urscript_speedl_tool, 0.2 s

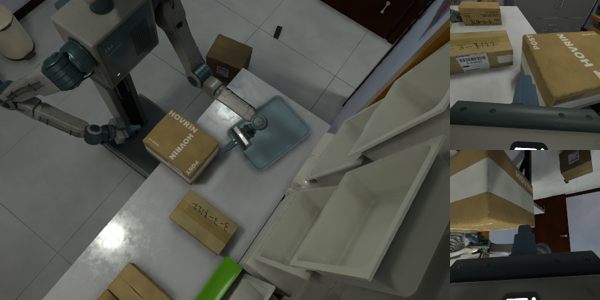R -316 1430 623, 75 51 41, -49 3 87, 0. L 92 1430 520, -74 43 -51, -57 -1 82, 0. Camera 1614, 6 94 34, 100 -7 0

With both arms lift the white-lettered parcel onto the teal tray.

speedl(in_tool([0.026, -0.008, 0.058, -0.02, -0.05, 0.04]), a=5) # right
rq_move(254) # right
speedl(in_tool([-0.031, 0.010, 0.058, -0.04, -0.04, 0.03]), a=5) # left
rq_move(255) # left
